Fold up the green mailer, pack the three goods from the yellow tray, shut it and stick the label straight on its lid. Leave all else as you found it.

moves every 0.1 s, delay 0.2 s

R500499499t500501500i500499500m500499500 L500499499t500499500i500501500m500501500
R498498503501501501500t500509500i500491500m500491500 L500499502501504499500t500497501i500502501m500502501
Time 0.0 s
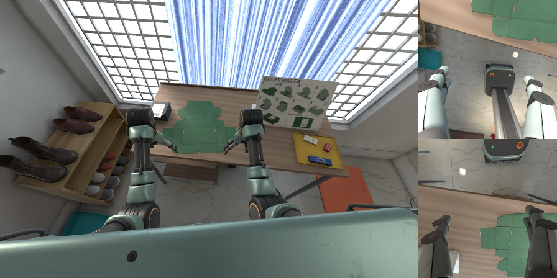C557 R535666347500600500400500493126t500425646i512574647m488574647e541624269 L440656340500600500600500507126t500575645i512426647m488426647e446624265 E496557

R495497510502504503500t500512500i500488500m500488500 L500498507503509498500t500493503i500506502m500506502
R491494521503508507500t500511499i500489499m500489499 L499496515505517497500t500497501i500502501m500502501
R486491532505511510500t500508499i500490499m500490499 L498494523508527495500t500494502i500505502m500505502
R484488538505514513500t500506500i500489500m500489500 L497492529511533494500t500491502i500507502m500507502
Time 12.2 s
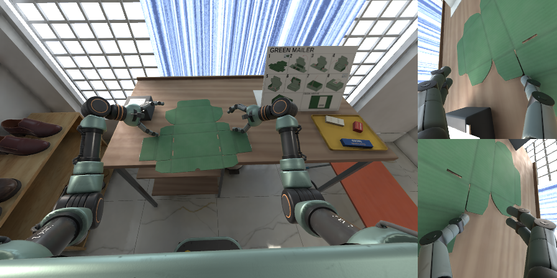C552 R526628381435564541479433571066t500458646i512542647m488542647e565618284 L439623379562565544483566427126t500571646i512428647m488428647e408613280 E498552

R503504466 L504504476t500511495
R503505474 L502504482500501500500t500511495
R502505482t500487499 L501504487t500511495
R501504490t500486499 L501504492
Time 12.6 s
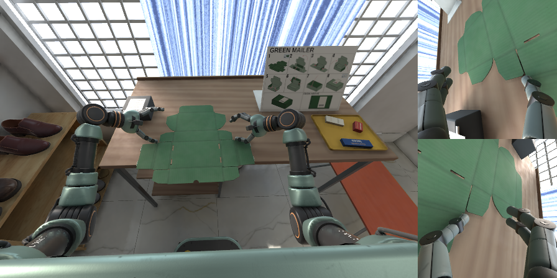C552 R527628368434564540478433571066t500458646i512542647m488542647e570623273 L440623370563565543481566427126t500572646i512428647m488428647e405616272 E498552

hold
Lt500512495
hold
Rt500484499i500502500m500502500 L500504498t500514494i500498500m500498500
R501503499 L500502499t500514494
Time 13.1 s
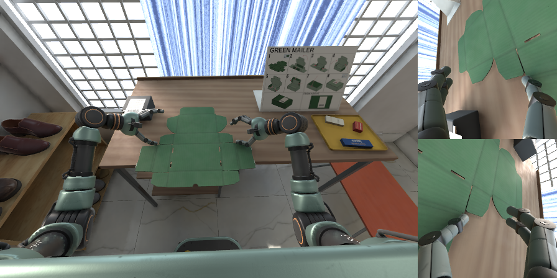C552 R527628365434564539478433571067t500458645i512542647m488542647e571624269 L440623368563565543481566428126t500572646i512428647m488428647e403616270 E498552

R501500500i500502500m500502500 L500500500t500515494
R502494501 L502494501499499499500t500513494
R503487499499499500500t500487500 L505490500497497498500
R507481489498499502500t500492500 L515490494492490495500t500503498
R512479476497498504500t500504501 L526495486485483491500t500492504
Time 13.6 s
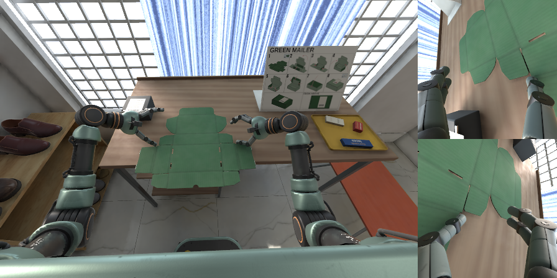C552 R528627365434564539478434572076t500450645i512543647m488543647e572624271 L441622368564565542482566427126t500582643i512426647m488426647e404616271 E498552

R516482463497497507500t500510501 L537503478479476488500t500490505
R515487455497497509500t500511501 L543511475476472486500t500491504
R509492449497497510500t500507500 L544515474475471485500
R503496447498497510500 L541516475476472485500
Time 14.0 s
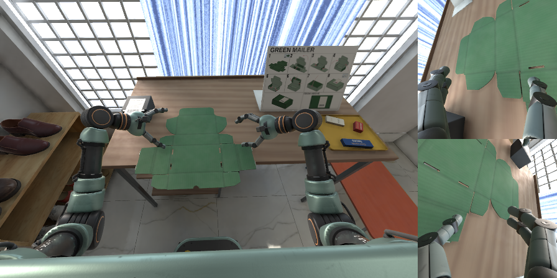C552 R532619356430562535480435574079t500448645i512544647m488544647e584621266 L451621363561566543508549413126t500580643i512426647m488426647e412620268 E498552

R496499447500497511500 L532517481480478488500
R490502447501497511500 L523520486485484491500
R484506449503498511500 L512519492492491495500
R480509450506499512500 L504517496
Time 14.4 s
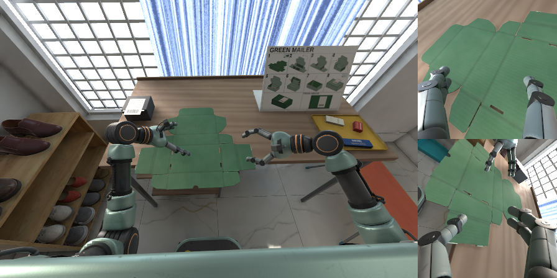C552 R533617334420552530486435575072t500455645i512544647m488544647e608610246 L467628354558569544549513414126t500575645i512426647m488426647e435628260 E498552

R476512454508500513500 L500511499
R474515459510500513500 L499506499
R474517469512500511500 L499506499
R476518477513500510500
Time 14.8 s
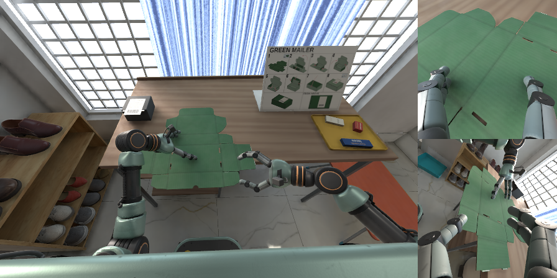C552 R525621313412534533497428569072t500455645i512544647m488544647e615600225 L471634352557569544557505418126t500575645i512426647m488426646e441629255 E498552

R478518487515500509500 L499506500499500501500
R481518497517500509500
R485518508518499508500
R491515517517499506500 Lt500500501
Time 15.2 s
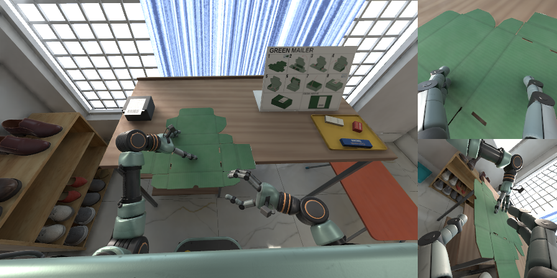C552 R515628303408513538510416553072t500455645i512544647m488544647e588613205 L471634352558569544557505418126t500575645i512426647m488426646e441629256 E498552

R496511519514500504500
R499508516510500502500
R500503510505500501500
R500501504502500500500
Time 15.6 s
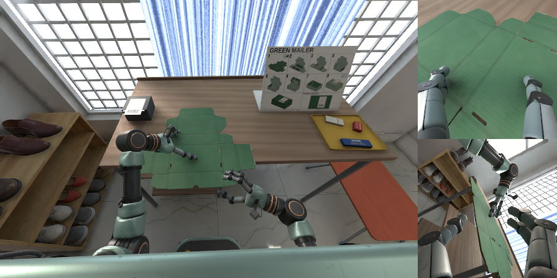C552 R510634308408494539520407531072t500455645i512544647m488544647e571621208 L471634352558569544557505418126t500575646i512426647m488426646e441629256 E498552

hold
hold
R496498500 L499509499t500500499
R491497501500499500500 L499511499
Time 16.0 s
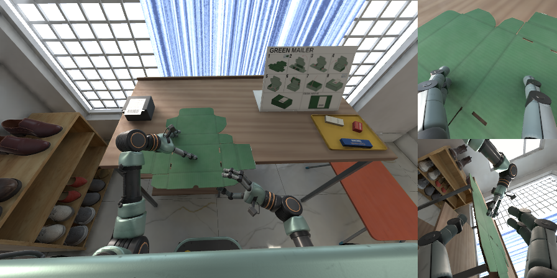C552 R510635311408491538520406527072t500455645i512544647m488544647e570623211 L471634352558569544557505418126t500575646i512426647m488426646e441629256 E498552

R487493503
R485488505499499499500 Lm500501501
R488480505498498497500
R492475506498497496500
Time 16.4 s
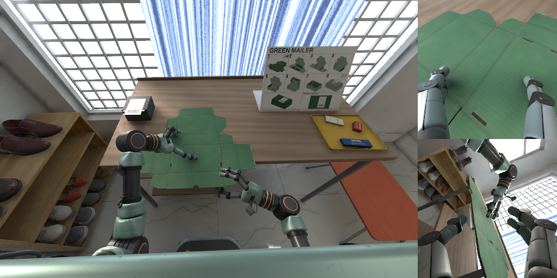C552 R507633311408491538520406527072t500455645i512544647m488544647e566624212 L471634353558569544557505418126t500575645i512426647m488426646e440629256 E498552

R495472510497497495500
R496472515497497495500t500503500
R495475521497497495500t500507500
R495479526497497494500t500509500 Lt500500501
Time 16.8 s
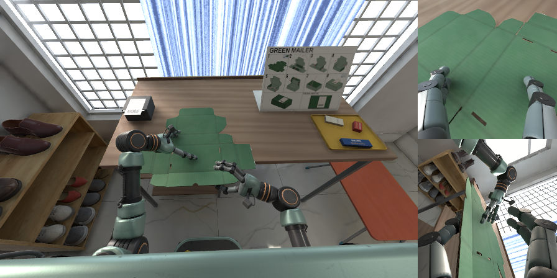C552 R503625314406498534513406531077t500449645i512544647m488544647e564625215 L471634353558569544557505418126t500575645i512426647m488426647e440629256 E498552

R495485530497497494500t500510501 L499511500
R495491529498498495500t500510501
R496495523499499497500t500511501
R497498515500499499500t500511500
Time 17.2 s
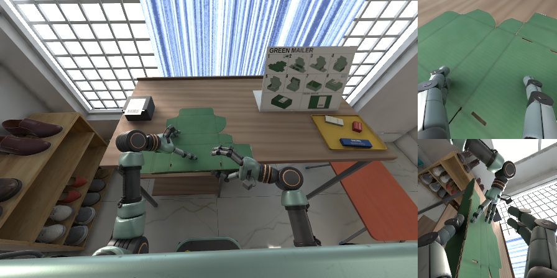C552 R502617323405508529503407536076t500450645i512544647m488544647e564629229 L471634353558569544557505418126t500575646i512426647m488426647e440629256 E498552

R498499503501500501500t500511500 Lm500502500
R500501491502502503500 Lt500500499
R502506479503503505500
R504511470504504507500
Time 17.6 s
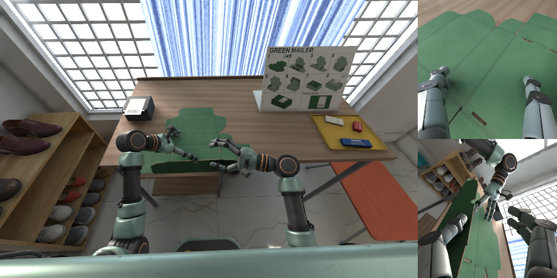C552 R501616328404512527500407538071t500456646i512544647m488544647e562630236 L471634353558569544557505418126t500575646i512426647m488426647e441629256 E498552

R508513467504504506500
R513512466503504505500t500499500 L499510499
R519501471501503501500t500495500 L499507499t500499501
R524491475501502497500t500494500 L498503498499500501500
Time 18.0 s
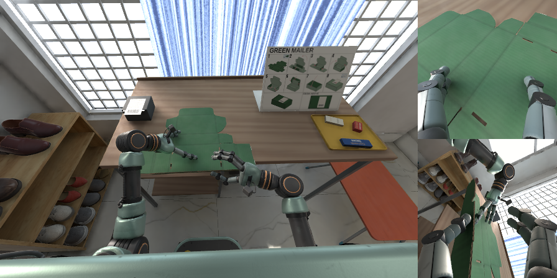C552 R503619316406502533509406533065t500462646i512544647m488544647e565626219 L471634353558568545557505418126t500576645i512426647m488426646e441629256 E498552

R524483486502500495500t500495500 L496499496500498500500m500503502
R522480496504498494500 L493494493500496500500
R519478508507497493500 L488493489501493499500
R519479520511495492500t500499500 L483495486503491498500m500499500
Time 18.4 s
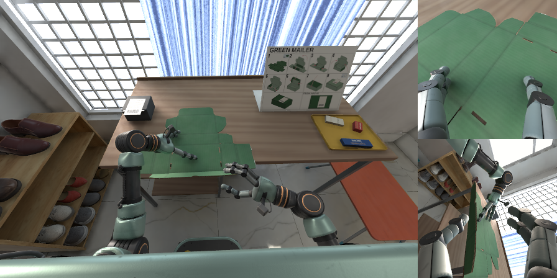C552 R513617306407504535507405531070t500457646i512544647m488544647e589615209 L470634352557569545558505419126t500575646i512426647m488426646e440629254 E498552

R517481534514493491500 L480498483504490497500
R515484545516492491500 L479499481504489497500
R511489551517492492500 L479500481504488497500m500499499
R509493555518491492500 L479500481504488497500
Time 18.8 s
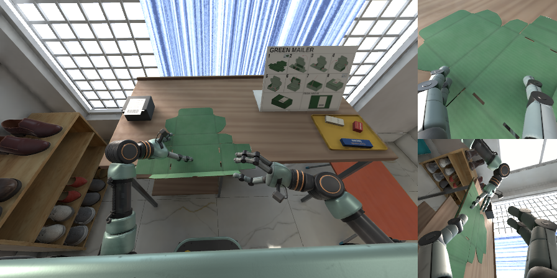C552 R521608314405511529494402516071t500455646i512544647m488544647e612604226 L464632346552566554568505427126t500575646i512426647m488427647e434630244 E498552

R506498555517491493500 L481500482504489497500
R504503556517491494500 L482501484503490497500
R502507555516492495500 L487504487503492498500
R502511556516492495500 L491507491502495498500
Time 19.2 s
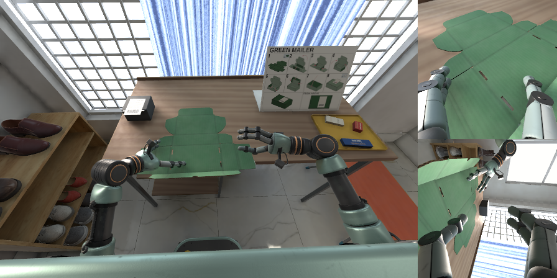C552 R526605337403516520482402489071t500455646i512544647m488544647e598618251 L455632339545561566580506440126t500575646i512426647m488426647e422629228 E498552

R502516552515493496500 L495508495501498499500
R501520549515493497500 L498507498
R500523543513494498500 L499506498500499500500
R500523536510496499500 L499506498501500501500
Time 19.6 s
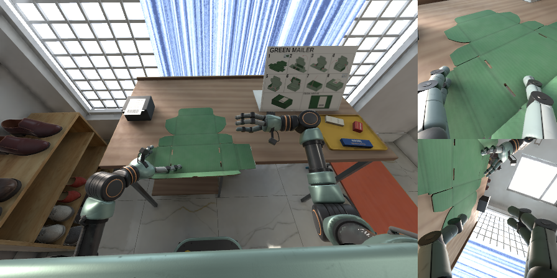C552 R527610360402518511479409464071t500455646i512544647m488544647e582618276 L451634335541557571585505447126t500575646i512426647m488426646e416625219 E498552

R500523531509497499500 L499506498502500501500
R500520524507498499500 L499506498506500501500
R500516517505498500500 L499506497509500502500
R500510509 L500506497511500503500m500501501
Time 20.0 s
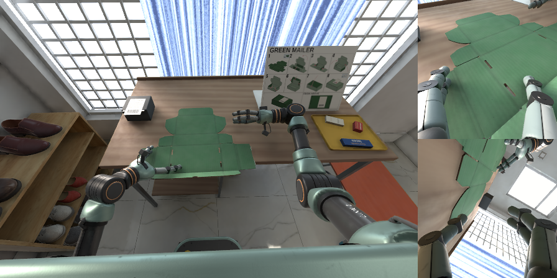C552 R527620377402517506482416448071t500455646i512544647m488544647e574608294 L451634335541555573585506448126t500575646i512426647m488426646e415625217 E498552

R501503503501500499500 L500506497511500503500
L499506497510499503500
L499506498507499503500
hold
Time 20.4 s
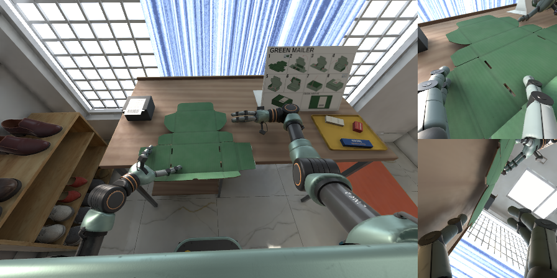C552 R527624382402517505484419444071t500455646i512544647m488544647e572602302 L451634335542543580585513449126t500575646i512426647m488425647e416622210 E498552

Lm500501500
hold
hold
R494500501
R488500501
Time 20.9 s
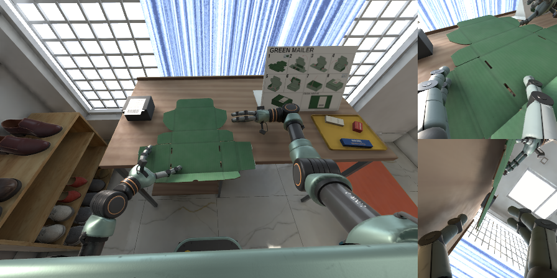C552 R527624382402517505483419444071t500455646i512544647m488544647e572602302 L451633334541537583585517450126t500575646i512426647m488426647e417622207 E498552

R480499502500499500500 Lt500500499
R475497503499499500500
R477490502498499501500 L499506500498499502500
R483482498497499501500 L499507500496499502500
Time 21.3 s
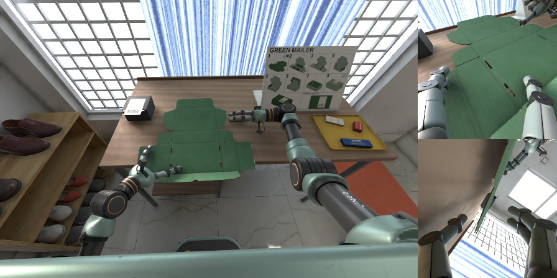C552 R522625382402517504483419444071t500455646i512544647m488544647e569602302 L451633334541538583585517450126t500575645i512426647m488426647e417622208 E498552

R493474493495499501500 L500507501492499502500t500499501m500501500
R499468488493498502500 L500507501489499502500
R501466484492498502500 L499509501487499501500
R501467480492498502500 L499510501487499501500t500499501
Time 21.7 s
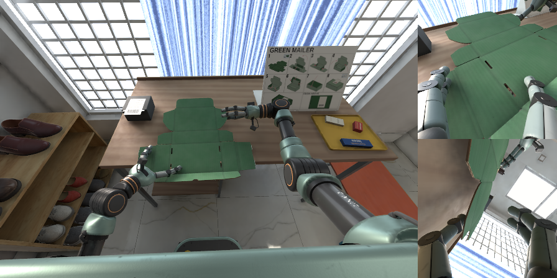C552 R515618382401516502485416447073t500454646i512544647m488544647e566603302 L451634334541542581586514450126t500576645i512426647m488426646e417623209 E498552

R502468475492498502500t500503500 L499511500488499500500m500502501
R503471472492498502500t500504500 L499512500491499500500
R503476468492498502500t500505500 L498512499494499500500
R503481466492498502500
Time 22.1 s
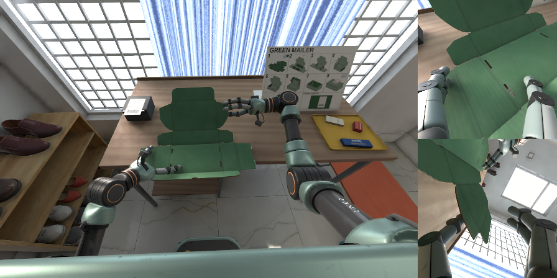C552 R516604374401514498488410457075t500452646i512544647m488544647e569608296 L451634335540554574585507448126t500575645i512426647m488425646e417625216 E498552

R502486464492498502500t500506499 Lm500503501
R502490463492498502500
R502496463492498501500t500506499
R502502462492497501500t500505500 Lm500503502
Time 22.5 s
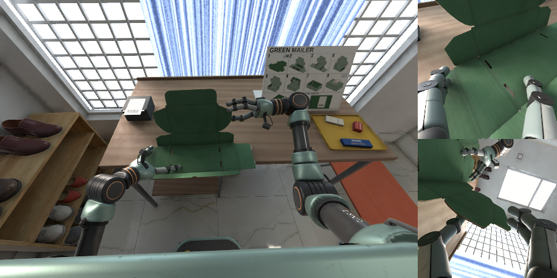C552 R517596359401511494491406468074t500453646i512544647m488544647e573614287 L451634335541556572585505448126t500575645i512426647m488425646e416625218 E498552

R502507463492497502500
R502510468492498502500 Lt500498501
R501510476494498501500
R500506486496499500500
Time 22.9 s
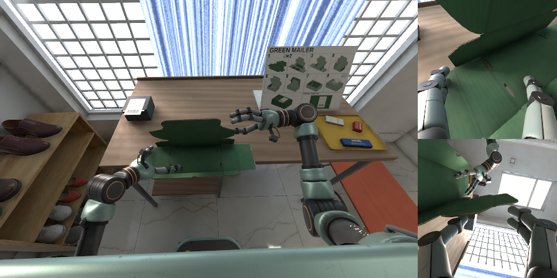C552 R518596343401508490494402479070t500457645i512544647m488544647e579620275 L451634335541556572585505448126t500575645i512426647m488425647e416625218 E498552

R499501500499500500500t500500501 Lm500504501
R498495513503500500500t500498501
R497490529507501499500
R496490541509502498500t500497500
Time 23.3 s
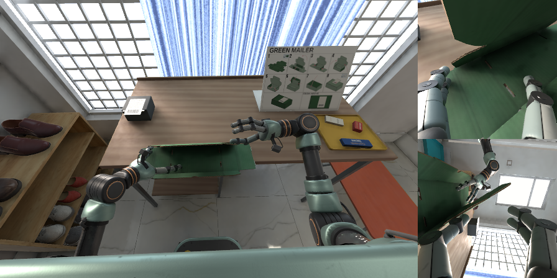C552 R519599337401507489495401485067t500459645i512544647m488544647e581621269 L451634336541556572585505448126t500575646i512426647m488425647e416625218 E498552

R495495548510503498500t500497500
R495502549511503498500t500496500
R495512548512503498500
R496520546511503498500 Lm500504502
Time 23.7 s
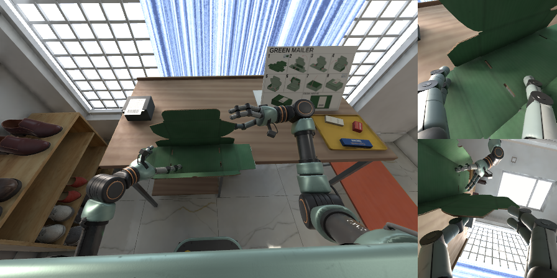C552 R518596353401510492493404473070t500457646i512544647m488544647e575617283 L451634335541556572585505448126t500575646i512426647m488425646e416625218 E498552

R499528537508502497500 Lm500505502
R504532525503502496500t500500499
R513533506494501494500
R521531490485501492500t500501500
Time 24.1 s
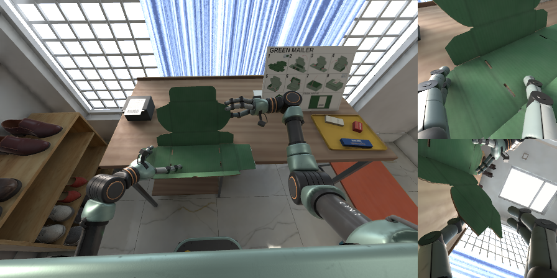C552 R517604372401513496490409459072t500454646i512544647m488544647e569608296 L451634335541556573585505448126t500576646i512426647m488426647e416625218 E498552

R522525481478501491500
R518518480474500491500
R511510485478500492500 Lt500497500
R505505492485501495500
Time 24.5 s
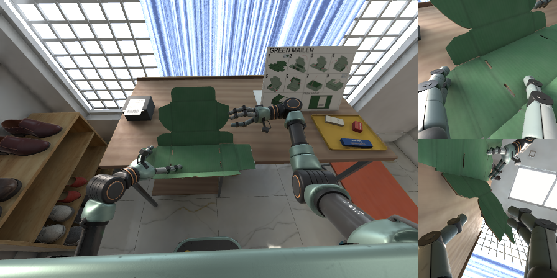C552 R524617370403522494480405477072t500455645i512544647m488544647e573609295 L451634335541556573585505448126t500576646i512426647m488426647e416625218 E498552

hold
R499500500498500499500
Lt500497502
R499499500 Lt500496502m500506502
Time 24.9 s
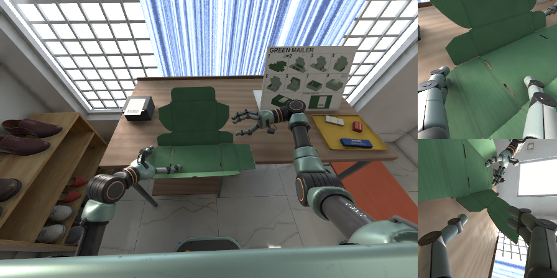C552 R527620366404527489473404500071t500455646i512544647m488544647e574609293 L451634335540556573585505448126t500576644i512426647m488425646e416625218 E498552

Lt500496502
Lt500496502
hold
R498499500
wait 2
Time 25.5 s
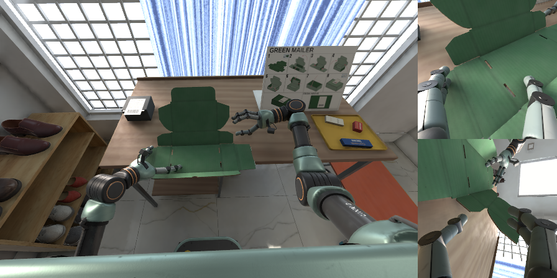C552 R527620366405528489472404500071t500455646i512544647m488544647e574609294 L451634335541556572585505448126t500576645i512426647m488425646e416625218 E498552

Lt500496502m500507502
hold
R497500500
R492501501 L499511499
R486502501
R480503501 L499510499m500507503
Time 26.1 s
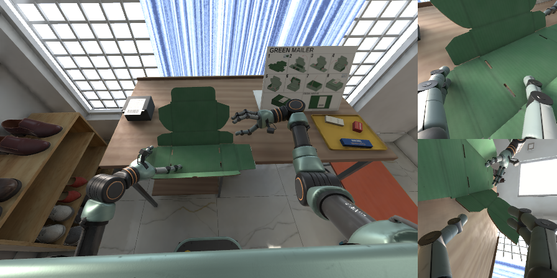C552 R527620366405528489472404500071t500455646i512544647m488544647e574609294 L451634335541556572585505448126t500575646i512426647m488425646e416625218 E498552

R480499496500501500500 Lt500496501
R484493489500502500500 Lm500508503
R489487481500503499500
R489484476500504499500 Lt500495502
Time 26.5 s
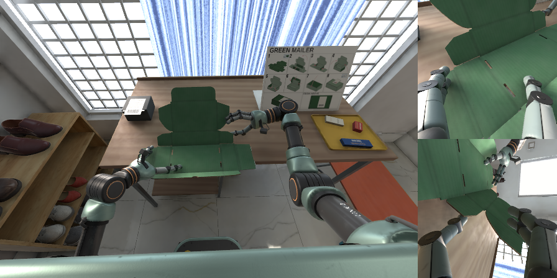C552 R520621366404527489472404500071t500455646i512544647m488544647e570611293 L451634335541556572585505448126t500575646i512426647m488425646e417625218 E498552

R484485476500505500500 Lm500508503
R478490479500505500500
R472496485500505499500
R469502492500505499500
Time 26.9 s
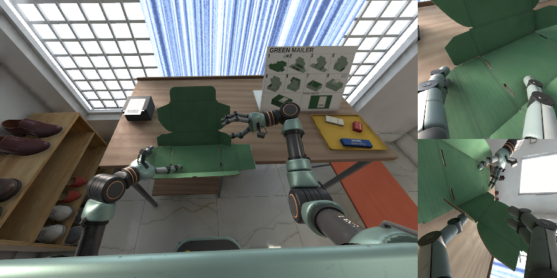C552 R514615357404529495471404502072t500455646i512544647m488544647e569618283 L451634335541556572585505448126t500575645i512426647m488425646e416625218 E498552

R470507499499505500500 Lm500509504
R471512505499505500500
R478513508500504500500
R486511508500503499500 Lm500509503
